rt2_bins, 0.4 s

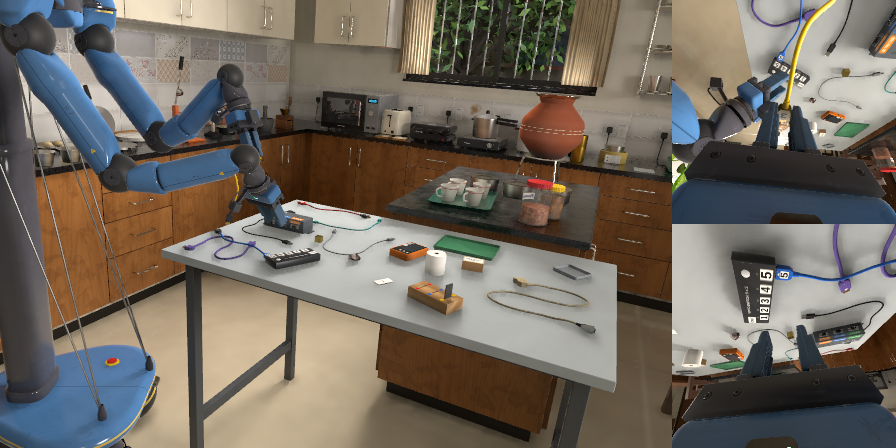R 659 -147 126, 35 44 -83, -78 63 0, 36. L 593 -84 295, 33 -27 -91, 64 77 0, 19. Base. Camera 678 -1542 556, 10 95 -30, 99 -9 6

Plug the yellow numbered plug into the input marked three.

0 128 128 128 128 128 128 158 128 128 128 128 128 128 255 155 177 106
